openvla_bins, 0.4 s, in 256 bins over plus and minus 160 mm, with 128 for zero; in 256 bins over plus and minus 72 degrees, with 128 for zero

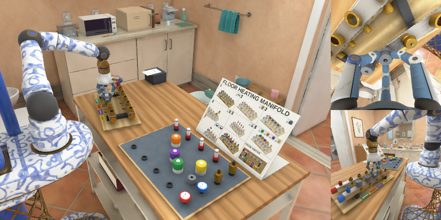R -323 -72 1451, -2 85 53, -73 35 -59, 29, tips 0 -23 147, 19 11 146, -20 11 146. Base. Camera 801, 1 -85 -52

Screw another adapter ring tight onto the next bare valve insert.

128 128 128 128 128 128 80 128 121 128 134 132 129 122 132 128 128 128 128
